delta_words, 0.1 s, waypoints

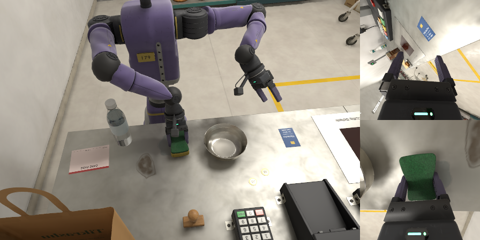R -43 733 516, 6 93 -37, -99 0 -17, 51. L 286 625 613, 53 71 -46, -32 68 67, 68. Camera 766, -4 76 64, 100 5 0

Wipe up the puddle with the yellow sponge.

R left 15 down 9 near 2 tipaway 0 close 1 L right 0
